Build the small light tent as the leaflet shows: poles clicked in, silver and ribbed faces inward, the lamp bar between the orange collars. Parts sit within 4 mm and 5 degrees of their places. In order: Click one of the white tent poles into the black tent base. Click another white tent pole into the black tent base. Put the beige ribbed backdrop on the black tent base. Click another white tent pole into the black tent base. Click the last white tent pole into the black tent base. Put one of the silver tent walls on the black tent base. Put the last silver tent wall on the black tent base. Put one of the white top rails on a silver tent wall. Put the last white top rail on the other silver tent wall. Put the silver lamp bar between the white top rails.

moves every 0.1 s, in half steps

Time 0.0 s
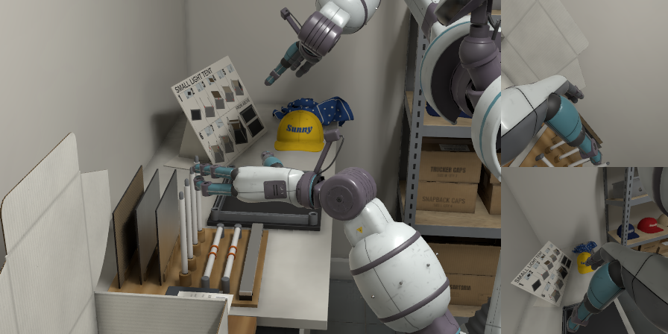C523 R520637735442573536554500584119t521486652i530630654m506630655e602567774 L490640581457510590590495544119t521513652i530370654m506370654e604720504

hold
hold
Ri501500500m501500500
Ri503500500m502500500
Rm503500500
Ri503501500
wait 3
Ri500499500
R500498500t500503501i500496501m500496500e501488495
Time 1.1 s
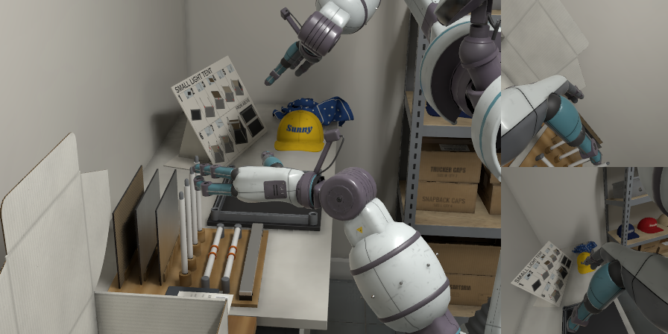C523 R520637735442573536554500584119t521486652i534629654m509630655e602567774 L490640581457510590590495544119t521513652i530370654m506370654e604720504

R500496500t500507501i500493501m500493500e504478491
Rt500510501i500491501m500490500e504480491
Rt500511500i500490500m500489500
R500500500t500510500i500490500m500489500
Rt500510500i500490500m500489500
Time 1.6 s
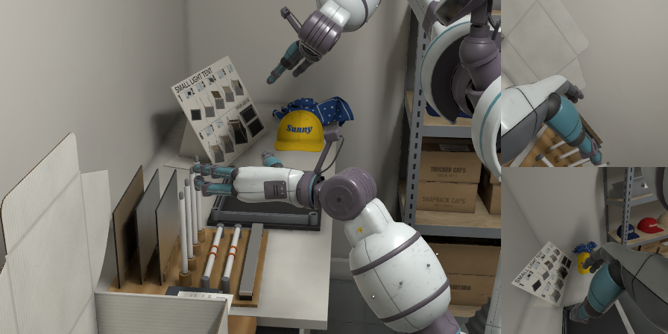C523 R520637735442573536554500584093t522501653i534614655m509614654e602564773 L490640581457510590590495544119t521513652i530370654m506370654e604720504

Rt500510500i500490500m500489500
R500498500t500511500i500489500m500489500 L500498500
R500490500t500511500i500489500m500489500e502484496 L500490500e497498511
R502476499t500511500i500489500m500489500e505460490 L500474500e497488523
R502458499501500502500t500510500i500489500m500489500e508434486 L502456499501500502500e500474528
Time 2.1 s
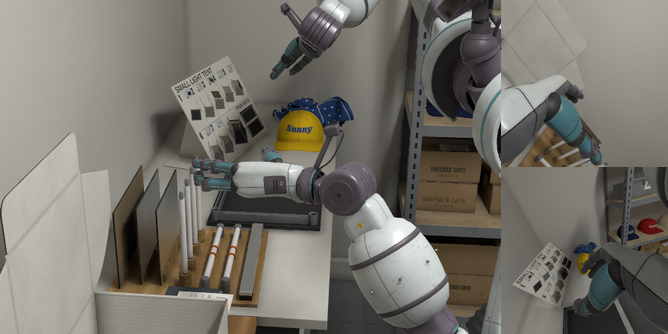C523 R520633735442573536554501584059t521518653i534597655m509597655e603561772 L490636581457510590590495544119t521513652i530370654m506370654e604719506

R503446501499500503500t500509500i500489500m500489500e511424484 L503444501499500503500e497462525
R503436501t500509500i500489500m500489500e517422485 L503434501e488456523
R503438501t500509500i500489500m500489500e513426487 L500438500e492454521
R502446499t500510500i500494500m500490500e506430487 L500446500e501452518
R500454500500500500500t500510500i500494500m500495500e502430487 L500454500500500500500e509454515
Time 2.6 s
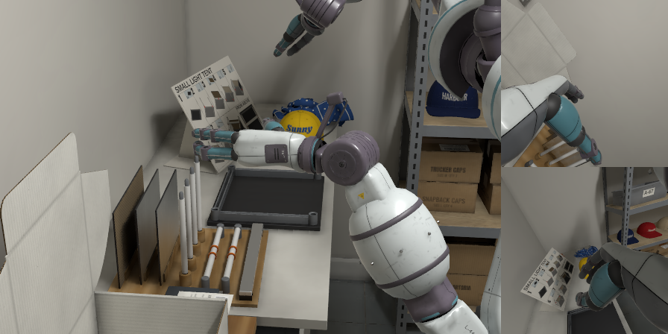C523 R521619735441572536554501584029t521532653i534582655m509580655e606542768 L491621581457509590590497544119t521513652i530370654m506370654e602708511

R500454500t500499500i500497500m500499500e503432486 L500454500e511454514
R500454500t500506498i499492498m500495498e503432486 L502454499e511454514
R502454499t501515495i499489497m500490496e505432485 L502456499e514452515
R502456499t500502500i500499500m500499500e503428482 L500458500e515452517
R500464500t500499502e499430479 L498466501e519454519
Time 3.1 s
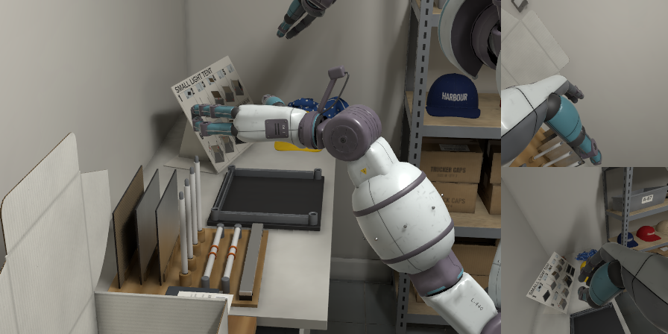C523 R521607735441572536554501584013t522541651i533574654m509575653e606525765 L491609581457509590590497544119t521513652i530370654m506370654e605696515

R497474499t500498501i500502501m500502501e493432476 L498478501499500498500e527458521
R496494500500500496500t500497501i500502501m500502501e485450479 L497500499500500496500e528474520
R496506500t500501500i500501500m501500500e487474487 L497510499
Rt500499501i500502500m500501501 L497514499
hold
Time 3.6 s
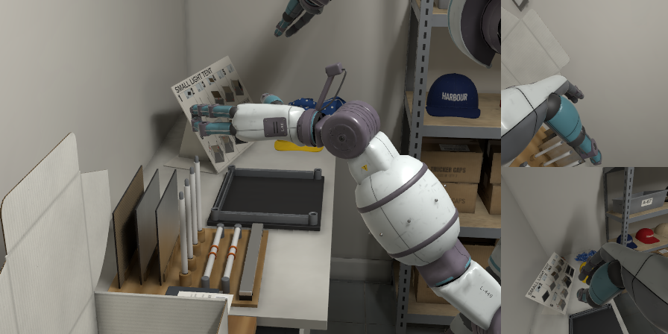C523 R520607735443573536554500584019t522538653i533577654m509577654e603515760 L490610581457510590590495544119t521513652i530370654m506370654e611691519

hold
hold
hold
B499502500
B498506500
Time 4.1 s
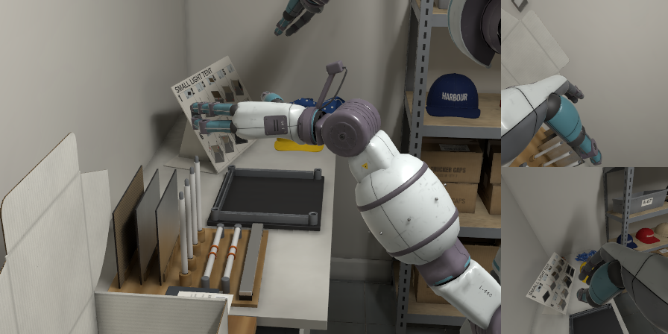C523 R520606735442573536554501584019t522538653i533577654m509577655e604515760 L490609581457510590590495544119t521513652i530370654m506370654e610691519

B497511499
B496516499
B494520499
B493525499
B492528499
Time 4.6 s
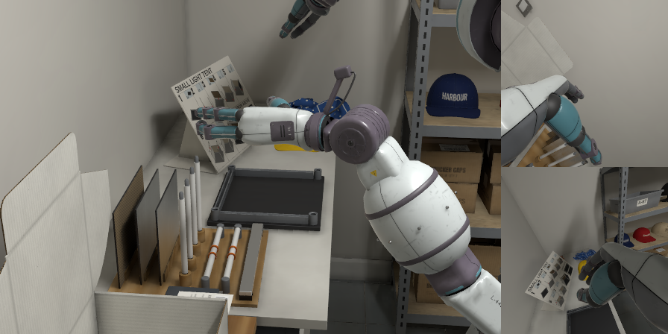C523 R524606726443573536554501584019t522538653i533577654m509577655e607515752 L494609572457510590590495543119t521513652i530370654m506370654e613691511

B491532498
B490534498
B489537498
B489538498
B488540498
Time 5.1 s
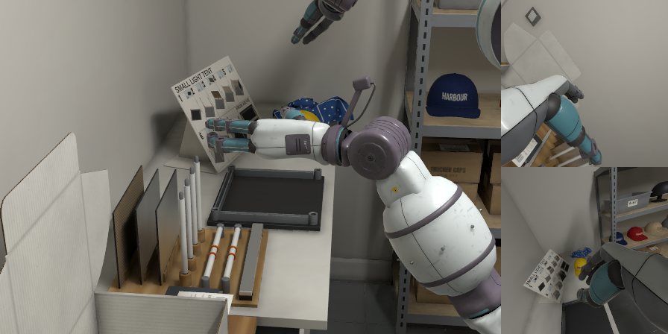C523 R531606709443573537555501584019t522538653i533577654m509577655e614515735 L500609555458510590590495543119t521513652i530370654m506370654e618691494

B488541498
B488542498
B488541498
B488540498
B489539498
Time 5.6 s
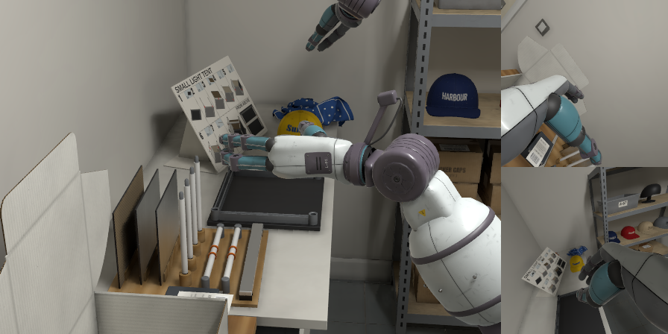C523 R538606690443573537555500583019t522538653i533577654m509577655e622515715 L506609536459510590591495542119t521513652i530370654m506370654e624691474

R501500502 B489537498
B490534498
B491531499
B492528499
B493525499
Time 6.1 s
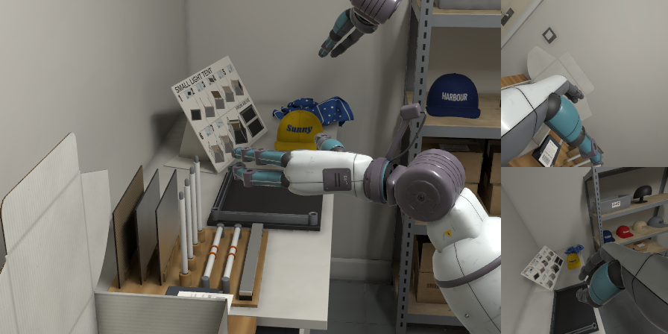C523 R544606674443573538556500583019t522538653i533577654m509577655e628515699 L511609521459510591591495542119t521513652i530370654m506370654e629691457

B494521499
B495516499
B496511499
B498507500
hold
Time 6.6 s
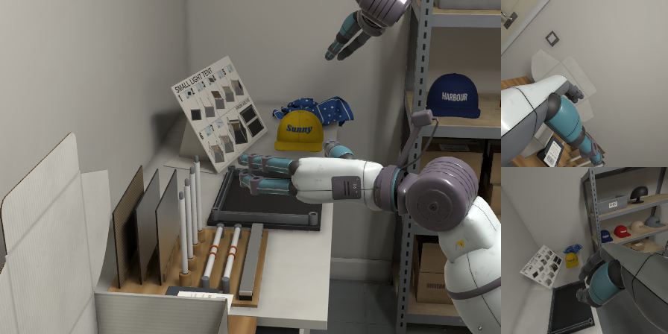C523 R547606668443573538556500583019t522538653i533577654m509577655e631515692 L514609515459510591591495541119t521513652i530370654m506370654e631691450

hold
hold
hold
hold
hold
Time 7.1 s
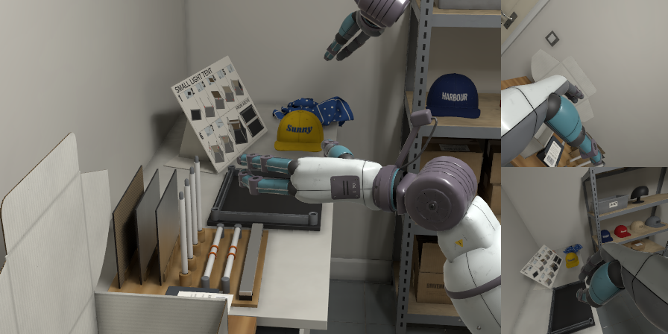C523 R547606669443573538556501583019t522538653i533577654m509577655e631515692 L513609515459510591591495541119t521513652i530370654m506370654e631691450

hold
R500504500497500499500
R501508502494502501500
R503514505489506502500e509504507
R506520506484508500500e514504508
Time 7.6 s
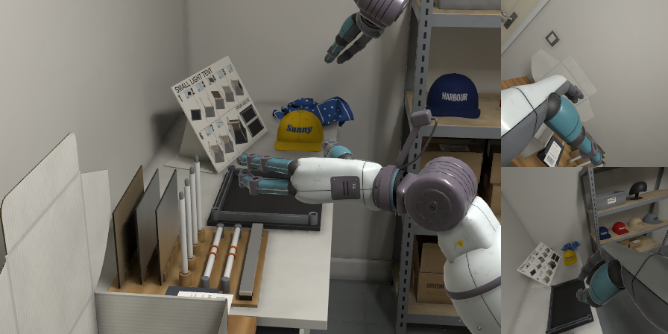C523 R547608669444575535558505581019t522538653i533577654m509577655e632516693 L513609515459510591591495541119t521513652i530370654m506370654e631691450

R507524503479510501500e520508514
R507530500472512503500e526518520
R507534500467516503500e531520524
R506538499461518505500e537522527
R505542492456520505500e535528528
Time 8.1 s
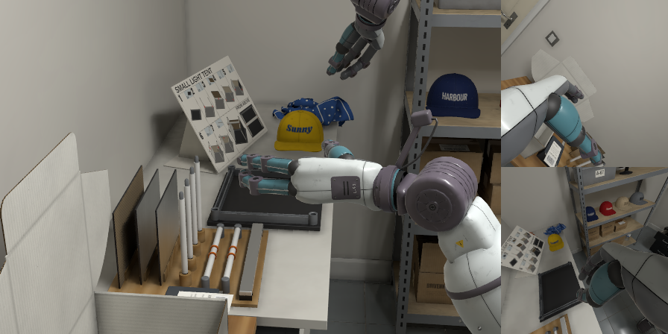C523 R549617668445581521567528569019t522538653i533577654m509577655e638520697 L513609515459510591591495541119t521513652i530370654m506370654e631691450

R501540486451522508500e539534530
R497540476445524510500e540540532
R489538469440528513500e544544534
R483532464437530515500e544550534
R474524460433534517500e542558535
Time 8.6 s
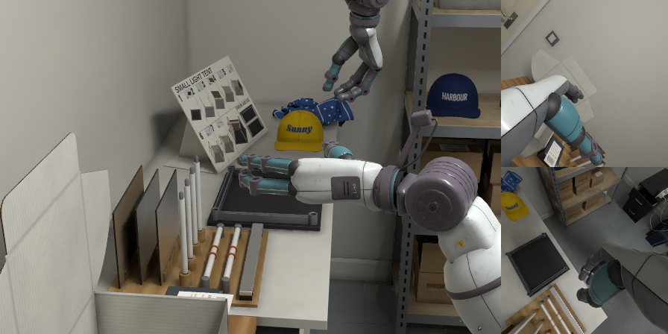C523 R546626660438578495574560529019t522538653i533577654m509577655e648529705 L513609515459510591591495541119t521513652i530370654m506370654e631691450

R462512455430536519500e540564536
R449500454426540521500e537568534
R438488455423542523500e534574533
R430476460420544522500e531580533
R418460472418548523500e525584530
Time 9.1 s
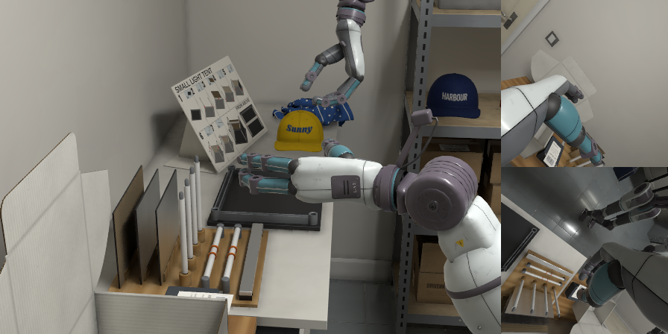C523 R531622648420555477560569459019t522538653i533578654m509577655e656545713 L513609515459510591591495541119t521513652i530370654m506370654e631691450

R410456486419552521500e516590527
R403448502419554521500e513594525
R398444517418556519500e505590520
R396446532419558516500e496590516
R396456548418560512500
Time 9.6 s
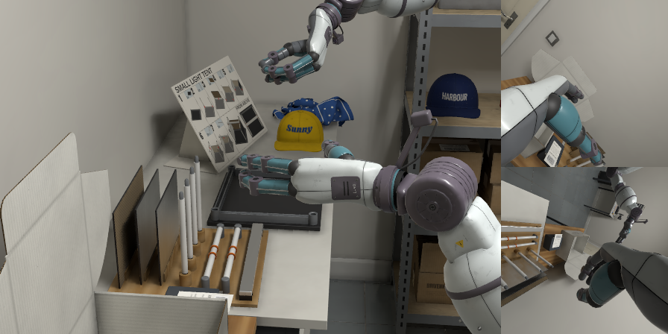C523 R506609652405531491517524405019t522538653i533578654m509577655e657567718 L513609515459510591591495541119t521513652i530370654m506370654e631691450

R397462562422560510500
R401480573423560504500
R405498578426560500500
R409514578427560495500
R413530573431558490500
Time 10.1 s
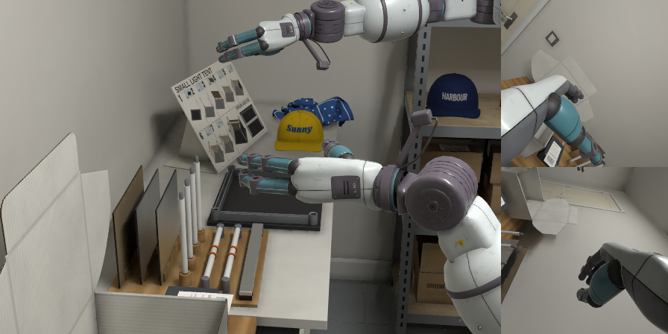C523 R483608672409536519467461414019t522538653i533578654m509577655e650586719 L513609515459510591591495541119t521513652i530370654m506370654e631691450

R420542564435554485500
R425554554439552480500e438558486
R436570541442550477500e436552482
R445578528448546475500e435544481
R455584515453542472500e437538480
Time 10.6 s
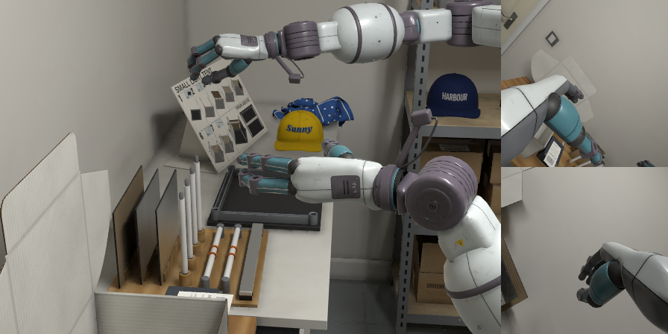C523 R468625684429565528430439463019t522538653i533578654m509577655e635600715 L513609515459510591591495542119t521513652i530370654m506370654e631691450

R464584503456538470500e438532479
R472582489460534468500e439528476
R479576480464532468500e442520477
R485572472469528467500e442514477
R490566468473524470500e446512476
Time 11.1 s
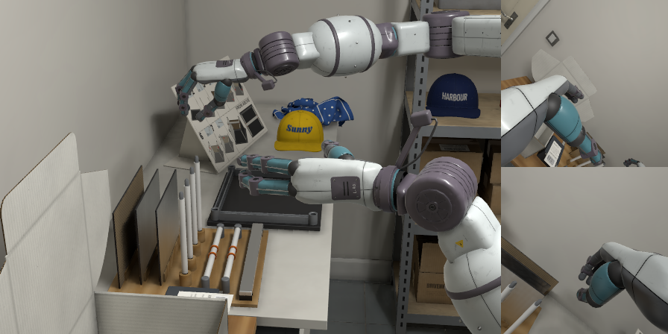C523 R463646680457589518410456502019t522538653i533577654m509577655e620606710 L513609515459510591591495541119t521513652i530370654m506370654e631691450

R495554464476520472500e452508478
R500546465479518473500e454502478
R502544464482516474500e458502481
R502530468487514478500e464500482
R503526470490510480500e469498484
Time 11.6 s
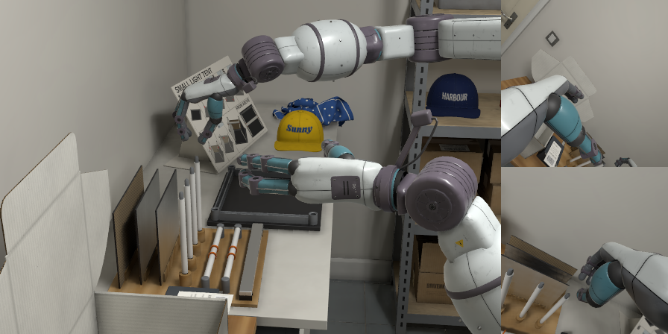C523 R464657671479597508405478521019t522538653i533578654m509577655e609607704 L513609515459510591591495541119t521513652i530370654m506370654e631691450

R505520474491508485500e474498488
R505516481492506486500e479498489
R503512486494504490500e484500493
R501502490497502495500
hold
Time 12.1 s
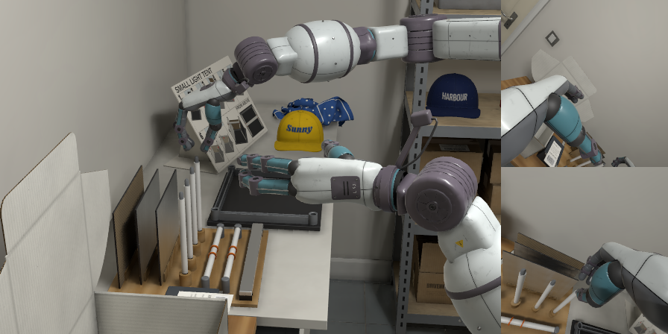C523 R465661667488599503404488526019t522538653i533578654m509577655e605607702 L513609515459510591591495541119t521513652i530370654m506370654e631691450

hold
hold
R500502500
R500502500
hold
R500502500t500502500m500499500
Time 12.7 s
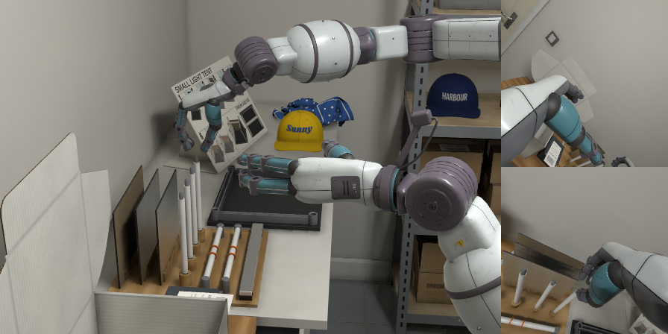C523 R465660667488599503404487526019t522538653i533578654m509577655e605607702 L513609515459510591591495541119t521513652i530370654m506370654e631691450

R499514503502500499500t500505500i500496500m500495500
R500532507502502499500t500505500
R501544506t500505500i500496500m500495500
R500546504t500505500i500495500m500495500
R500530500t499505500m500495500
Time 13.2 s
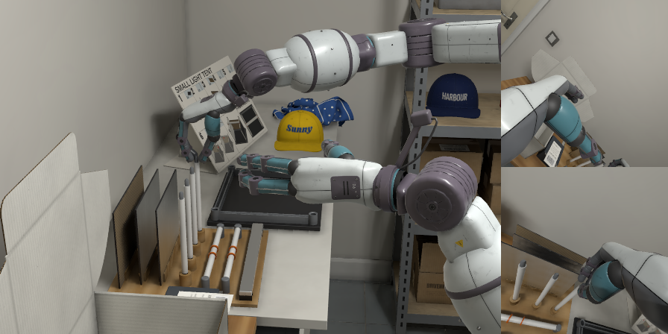C523 R465669668488599504404488526005t522546653i533572655m509570655e604610702 L513609515459510591591495541119t521513652i530370654m506370654e631691450

R500512500t499505500i500495500m500494500
R500500500t500505500i500495500m500495500
Rt500499500i500497500
Rt500504498i500499499m500499498
Rt501507497i499498498m500498497
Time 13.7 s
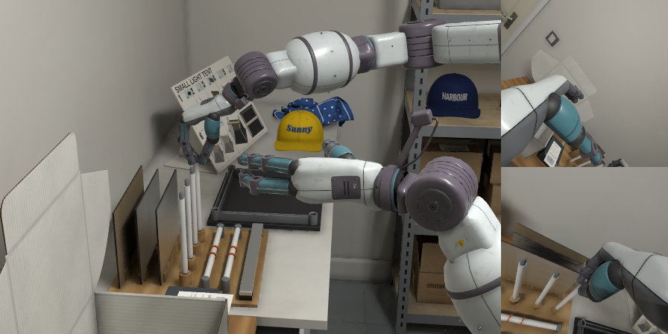C523 R465669668488599504404488527000t521547653i534568655m509566654e604610701 L513609515459510591591495541119t521513652i530370654m506370654e631691450

Rm500498498
Rt500507498i499497499
Rt500504499i500498500
hold
Rm500499500
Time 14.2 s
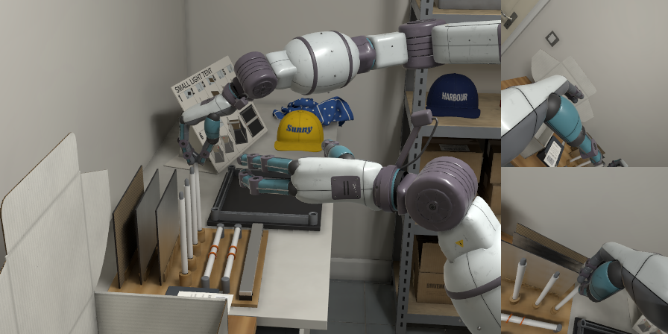C523 R465669668488599504404488527000t522549653i534569655m509565654e604610701 L513609515459510591591495541119t521513652i530370654m506370654e631691450

R500488500
R500456500
R499420503e501470506
R501396509e501460509
R506408529
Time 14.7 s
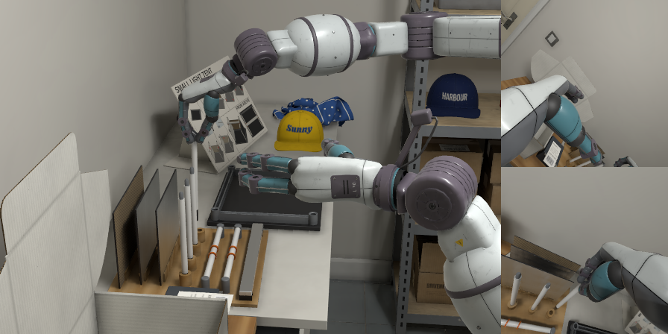C523 R465653669488599504404487527000t522549653i534569655m509565654e605605703 L513609515459510591591495541119t521513652i530370654m506370654e631691450

R514450566501500497500
R518484601
R523502619
R524504618500500500500
R523502617t500505499i499497499
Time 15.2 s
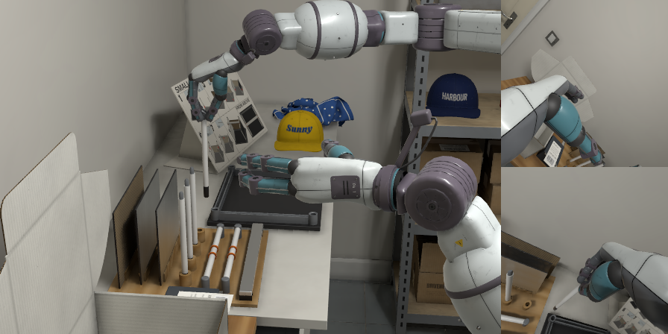C523 R470650695489599504404488526000t522549653i534569655m509565654e614601708 L513609515459510591591495541119t521513652i530370654m506370654e631691450

R522502615503500501500e535482516
R523504617m500498500e530482515
R523504617t501505498m500498499
R523510617i499496499
R519506617502500499500m500498499
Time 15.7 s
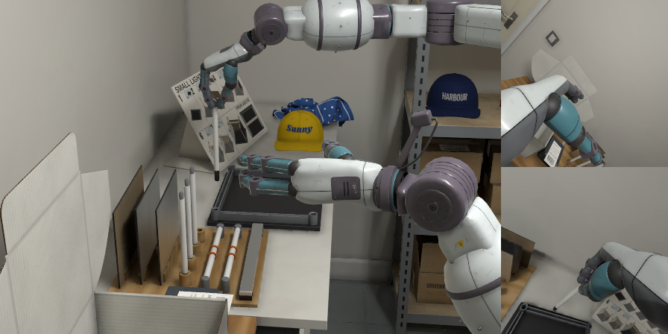C523 R476651724489599505404488526000t522550653i534569655m509565654e621598711 L513609515459510591591495541119t521513652i530370654m506370654e631691450

R519506617
R520510616
R520510616
R519512614503502501500e491500496
R516512609
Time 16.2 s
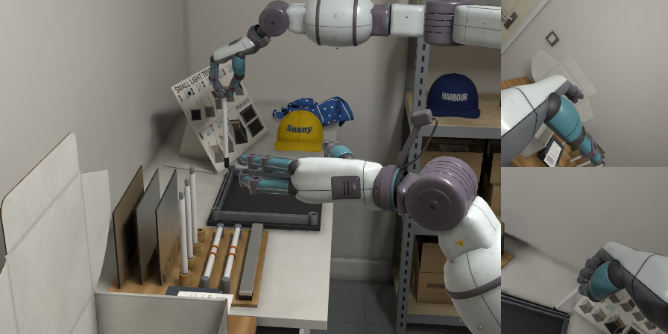C523 R481654753490599506404489526000t522550653i534569655m509564654e621599711 L513609515459510591591495541119t521513652i530370654m506370654e631691450

R513510599
R513510583502500499500
R510512564
R505514539
R503514521
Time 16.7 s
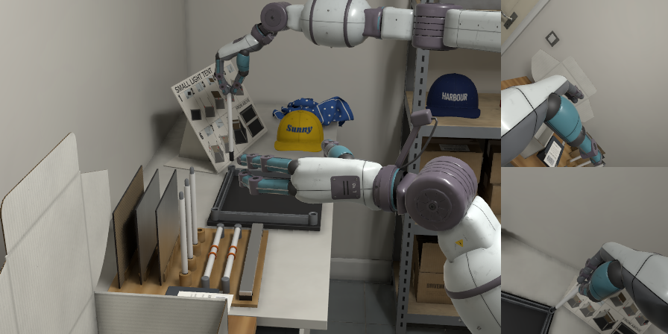C523 R483657769491599506404489526000t522550653i534569655m509564654e614601708 L513609515459510591591495541119t521513652i530370654m506370654e631691450

hold
Rt500504499i499498499m500499500
hold
R500500500
hold
